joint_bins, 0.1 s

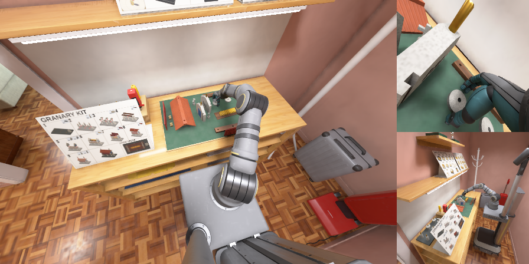R joints 33 62 20 68 2 18 -33, 639 -160 22, 0 0 -100, 100 6 0, 59, tips 13 3 105, 18 75 106, 3 75 105. Torso joints 577. Base. Head -15 58. Camera 7 140 715, 51 -14 -85, -26 -97 0

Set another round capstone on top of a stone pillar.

128 128 128 128 128 128 128 179 128 130 128 128 126 128 128 125 128 128 128 128 128 128 128
